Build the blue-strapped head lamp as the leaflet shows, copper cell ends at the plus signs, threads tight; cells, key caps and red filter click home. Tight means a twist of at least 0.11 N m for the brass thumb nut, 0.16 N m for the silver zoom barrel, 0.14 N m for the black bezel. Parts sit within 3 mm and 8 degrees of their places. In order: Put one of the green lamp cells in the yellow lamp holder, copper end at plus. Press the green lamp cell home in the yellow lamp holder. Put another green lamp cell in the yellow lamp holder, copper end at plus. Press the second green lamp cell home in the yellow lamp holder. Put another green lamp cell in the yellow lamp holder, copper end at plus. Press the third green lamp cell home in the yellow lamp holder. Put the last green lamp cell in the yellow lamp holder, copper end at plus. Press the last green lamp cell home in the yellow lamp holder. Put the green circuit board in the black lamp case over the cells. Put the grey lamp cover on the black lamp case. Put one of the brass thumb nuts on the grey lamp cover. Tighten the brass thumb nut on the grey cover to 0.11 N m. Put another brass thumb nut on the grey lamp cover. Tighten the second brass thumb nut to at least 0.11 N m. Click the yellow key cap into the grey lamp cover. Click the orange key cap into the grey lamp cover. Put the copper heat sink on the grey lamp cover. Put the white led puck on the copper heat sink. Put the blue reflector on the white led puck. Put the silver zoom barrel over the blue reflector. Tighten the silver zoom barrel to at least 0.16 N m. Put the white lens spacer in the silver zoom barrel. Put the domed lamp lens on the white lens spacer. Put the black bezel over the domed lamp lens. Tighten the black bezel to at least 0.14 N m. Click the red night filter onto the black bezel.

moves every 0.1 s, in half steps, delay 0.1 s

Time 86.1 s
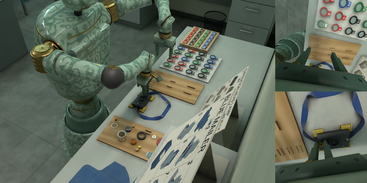C543 R508753520500600499437500422017e473673463 L533726566499600500587501450068e525669638

R500498500500582500510
R500498500500548500507
R499498502500516500500
hold
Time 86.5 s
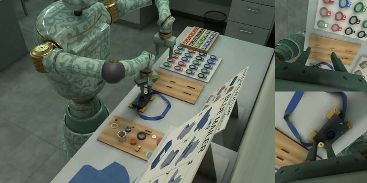C543 R508753520500600500408500461024e473670464 L533726566499600500587501450068e525669638

R498498499500492500500
R498498499500458500500
R500500500500420500500
R500500500500398500500
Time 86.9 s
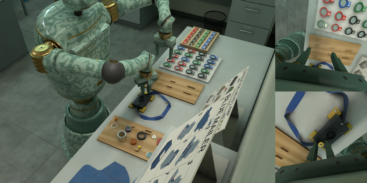C543 R508753520500600500418500442024e473672463 L533726566499600500587501450068e525669638

R500500500500392500500
R497500501500390500500
R498500499500386500500
R500500500500386500500
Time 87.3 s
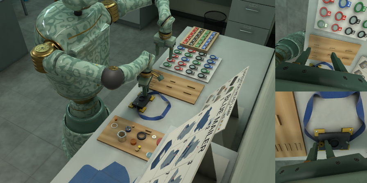C543 R508753520500600500487500401024e472678461 L533726566499600500587501450068e525669638

R500500500500388500500e494534494
R498500499501388498500
R498500499501388498500
R500498500498386499500
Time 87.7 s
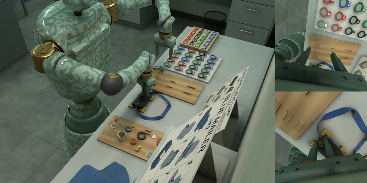C543 R508753520500600500567500426024e470685460 L533726566499600500587501450068e525669638

R499498502498388499500
R499500502500388500500
R500500500500388500500
R498500499500388500500
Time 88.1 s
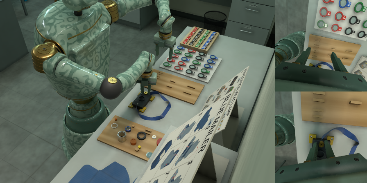C543 R508753520500600500600500503024e469690460 L533726566499600500587501450068e525669638

R498500499501388498500
R500500500501388498500
R500500500498388499500e492528504
R499498502498388499500
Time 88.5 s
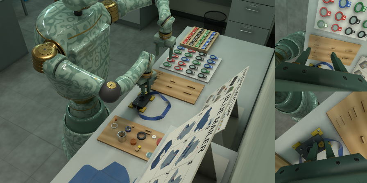C543 R508753520500600500563500577024e468695460 L533726566499600500587501450068e525669638

R499498502500386500500
R498500499500386500500
R498500499500388500500
R500500500501388498500
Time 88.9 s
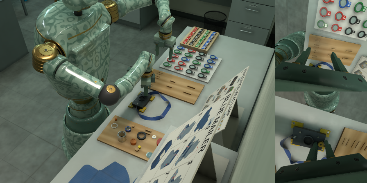C543 R508754520500600499482501598024e467700461 L533726566499600500587501450068e525669638

R500500500501388498500
R498500499500388500500e491526508
R498500499500390500500
R500500500500402500500
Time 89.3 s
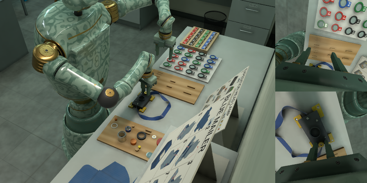C543 R508754520500600500414500551024e465705463 L533726566499600500587501450068e525669638

R500498500500418500485
R497500501500452500500
R500500500498484499500
hold
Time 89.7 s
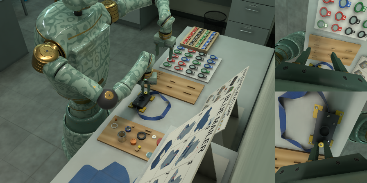C543 R508754520500600499400500504017e464707464 L533726566499600500587501450068e525669638

R500500500500500500500
hold
hold
R500500500500542500500
R500500500500584500500
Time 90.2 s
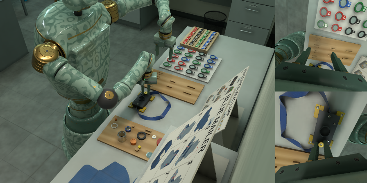C543 R508754520500600499401500516017e465706463 L533726566499600500587501450068e525669638

R500500500500602500500e504488495
R498500499500608500500
R498500499501612498500
R499500502500614500500
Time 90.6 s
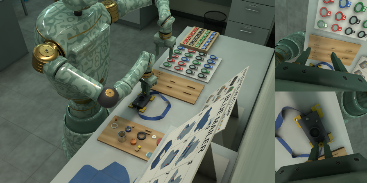C543 R508754520500600499444500583017e466702462 L533726566499600500587501450068e525669638

R499500502500612500500
R500500500500612500500
R500500500500612500500
R500500500500614500500e505484497
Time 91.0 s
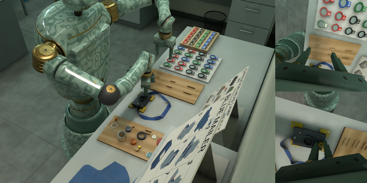C543 R508754520500600499526501597017e468697461 L533726566499600500587501450068e525669638

R500500500500614500500
R500500500500612500500
R498500499500612500500
R498500499500612500500
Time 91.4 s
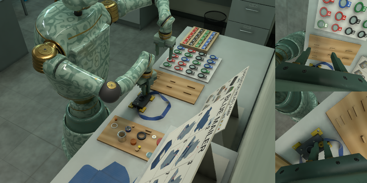C543 R508754520500600499590500543017e469692460 L533726566499600500587501450068e525669638

R500500500500612500500
R500500500500614500500
R500500500500612500500
R498500499500612500500e504482501
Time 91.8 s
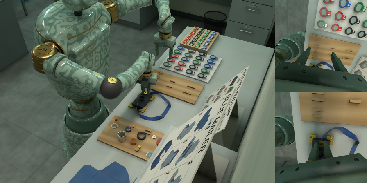C543 R508754520500600499591499459017e470686460 L533726566499600500587501450068e525669638

R498500499500612500500
R500500500500612500500
R500500500500614500500
R500500500500612500500
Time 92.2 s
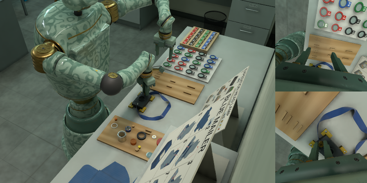C543 R508754520500600499528499404017e471681461 L533726566499600500587501450068e525669638

R500500500500612500500
R500500500500614500500
R498500499500612500500
R498500499500610500500
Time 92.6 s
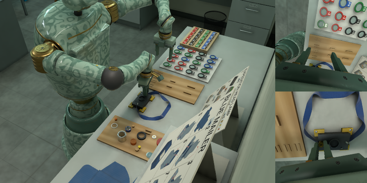C543 R508754520500600499446499416017e473675462 L533726566499600500587501450068e525669638

R499498502500600500500
R499498502500584500510
R500498500500548500507
Re499502497
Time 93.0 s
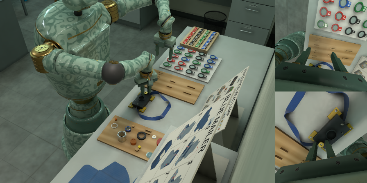C543 R508753520500600499408500461024e473670464 L533726566499600500587501450068e525669638

hold
R498498499501492498500
R497498501501458498500
R499500502500422500500
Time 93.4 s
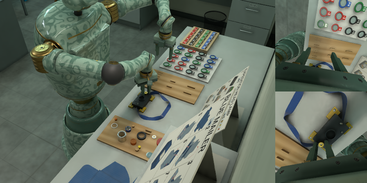C543 R508753520501600500414500449024e473672463 L533726566499600500587501450068e525669638

R500500500500400500500
R500500500500390500500
R498500499498386499500
R498500499498388499500
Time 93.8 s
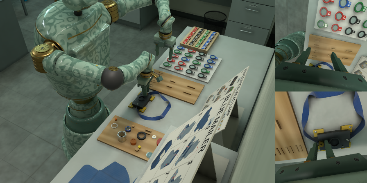C543 R508753520500600500477500403024e472678461 L533726566499600500587501450068e525669638

R500498500500388500500
R500498500500388500500
R498500499500388500500
R498500499500386500500
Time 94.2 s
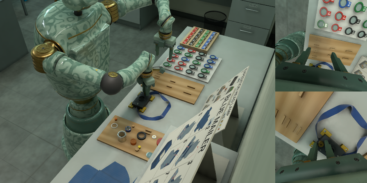C543 R508753520500600500559500419024e471683460 L533726566499600500587501450068e525669638

R500500500500386500500
R499500502500388500500
R499500502499388497500e494530500
R500500500499388497500
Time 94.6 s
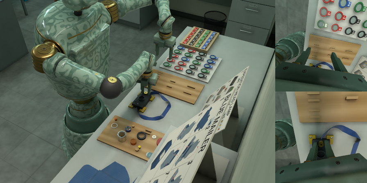C543 R508753520500600499600500492024e470689460 L533726566499600500587501450068e525669638

R498500499500388500500
R498498499500388500500
R500498500500388500500
R499500502500388500500
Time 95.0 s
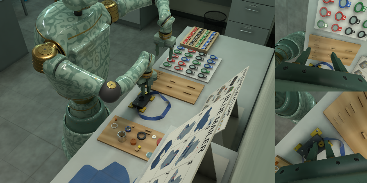C543 R508753520500600500571500570024e468694460 L533726566499600500587501450068e525669638

R499500502500388500500
R498500499501388498500
R498500499501388498500e491528503
R500500500500388500500
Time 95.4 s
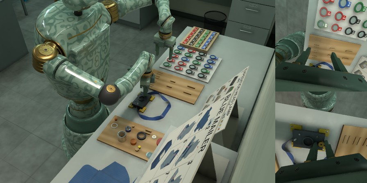C543 R508754520500600500493500600024e467699461 L533726566499600500587501450068e525669638

R499498502500388500500
R499498502501388498500
R498500499501388498500
R498500499498390499500e491526510
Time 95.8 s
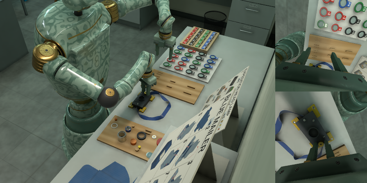C543 R508753520500600500420500560024e465704462 L533726566499600500587501450068e525669638

R500500500498400499500
R500500500500418500485
R498500499500452500500
R498500499500484500500
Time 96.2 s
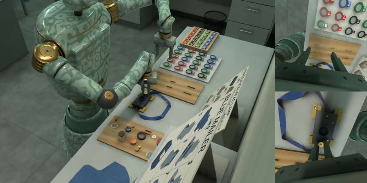C543 R508754520500600499400500505017e464708464 L533726566499600500587501450068e525669638

hold
hold
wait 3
R500500500500542500500
R500502500500584500500
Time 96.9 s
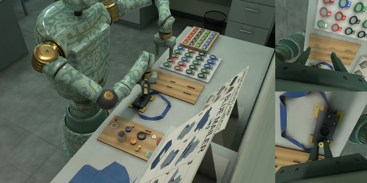C543 R508754520500600499401500516017e464707464 L533726566499600500587501450068e525669638

R500502500500602500500
R500502500500608500500
R500502500502612501500
R498502499502612501500e504486495
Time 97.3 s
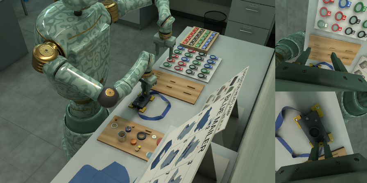C543 R508754520500600499444501583017e466702462 L533726566499600500587501450068e525669638

R498502499500612500500
R498502499500614500500
R500502500500614500500
R500502500500612500500
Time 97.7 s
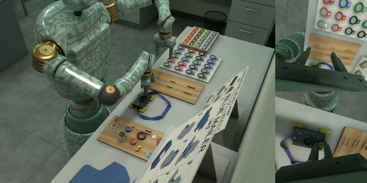C543 R508754520500600499527501596017e467697461 L533726566499600500587501450068e525669638

R499502502500612500500
R497502501500612500500e505484497
R497502501502614501500
R500502500502612501500
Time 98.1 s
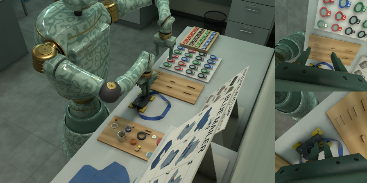C543 R508754520500600499591500542017e469693460 L533726566499600500587501450068e525669638

R500502500500612500500
R500502500500612500500
R500502500500612500500
R500502500500612500500
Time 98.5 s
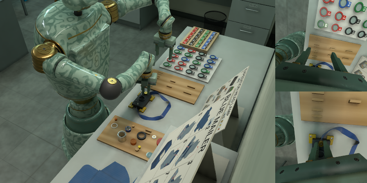C543 R508753520501600499591499460017e470687460 L533726566499600500587501450068e525669638

R500502500500612500500
R500502500500612500500
R500502500502614501500e505482504
R500502500502612501500
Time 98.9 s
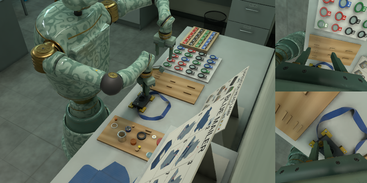C543 R508753520500600499529499404017e471682460 L533726566499600500587501450068e525669638

R500502500500612500500
R500502500500612500500
R500502500500612500500
R500500500500612500500
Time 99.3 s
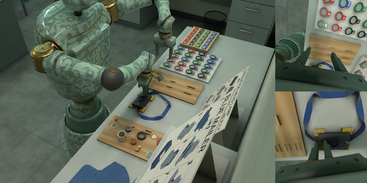C543 R508753520500600500447500416017e472676462 L533726566499600500587501450068e525669638

R500500500500600500500
R500498500500582500510
R500498500500548500507
hold
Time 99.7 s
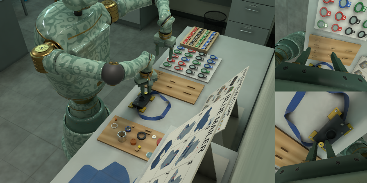C543 R508753520500600500408500460024e473671463 L533726566499600500587501450068e525669638

hold
R498498499500492500500
R498500499500458500500
R499500502500422500500
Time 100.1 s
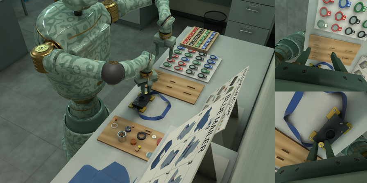C543 R508753520500600500414500449024e473672463 L533726566499600500587501450068e525669638

R500500500500400500500
R500498500500390500500
R498498499500388500500
R498500499501388498500
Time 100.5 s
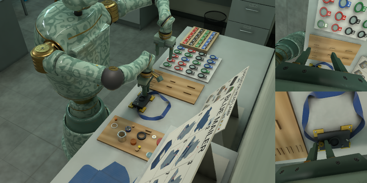C543 R508753520500600500477500403024e472678461 L533726566499600500587501450068e525669638

R500500500501388498500
R499500502498386499500e494534498
R499500502498386499500
R498500499500388500500
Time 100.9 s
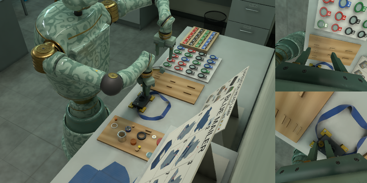C543 R508753520500600499559499419024e471685460 L533726566499600500587501450068e525669638

R498500499500388500500
R500500500500388500500
R500500500500388500500
R498500499499388497500
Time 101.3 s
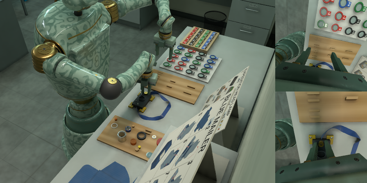C543 R508753520499600500600501492024e469690460 L533726566499600500587501450068e525669638

R498500499499388497500
R499498502500388500500
R499498502500386500500
R499500502500388500500e492528504
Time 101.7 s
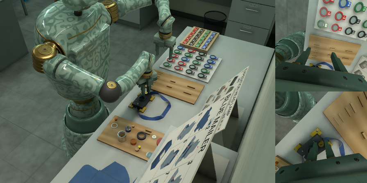C543 R508753520500600500571500570024e468694460 L533726566499600500587501450068e525669638

R498500499500388500500
R498500499500388500500
R500500500501400498500
R500500500501418498485
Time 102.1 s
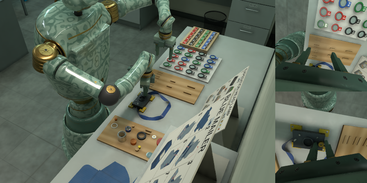C543 R508754520500600500497500600024e467700461 L533726566499600500587501450068e525669638

R498500499500452500500
R498498499500484500500
hold
hold
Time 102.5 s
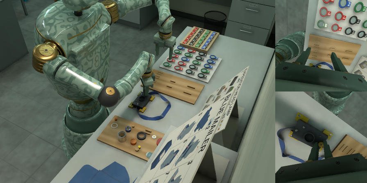C543 R508754520500600500475500597017e466701461 L533726566499600500587501450068e525669638

hold
hold
hold
R499498502
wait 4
R499498502500542500500
R499498502500584500500
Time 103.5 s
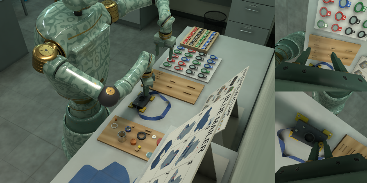C543 R508754520500600500488500599017e467700461 L533726566499600500587501450068e525669638

R499498502500602500500e505484497
R497498501500608500500
R498498499500612500500
R500498500500614500500
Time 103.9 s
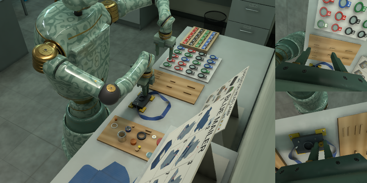C543 R508754520500600500564500577017e468695460 L533726566499600500587501450068e525669638

R500498500500612500500
R500498500500612500500
R499498502500612500500
R499498502500612500500e506480502
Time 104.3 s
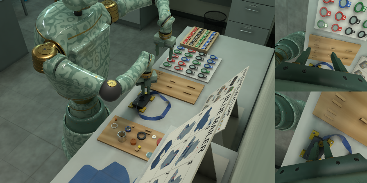C543 R508754520500600499600500501017e469690460 L533726566499600500587501450068e525669638

R499498502500612500500
R498498499502614501500
R498498499502614501500
R498498499500614500500
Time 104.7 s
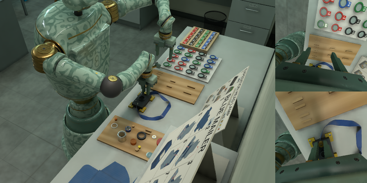C543 R508754520501600500567499426017e471685460 L533726566499600500587501450068e525669638

R497498501500614500500
R497498501502614501500
R497498501502614501500
R499498502500614500500
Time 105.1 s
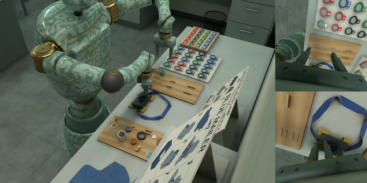C543 R508753520500600499487499401017e472678461 L533726566499600500587501450068e525669638

R499498502500614500500e505478506
R499498502502612501500
R499498502502602501500
R500498500500584500500
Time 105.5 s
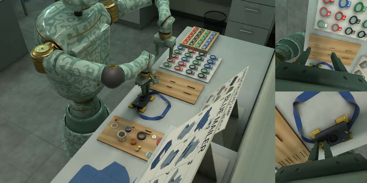C543 R508753520500600500419500442017e473673463 L533726566499600500587501450068e525669638

R500498500500550500500
R500498500500518500500
hold
hold
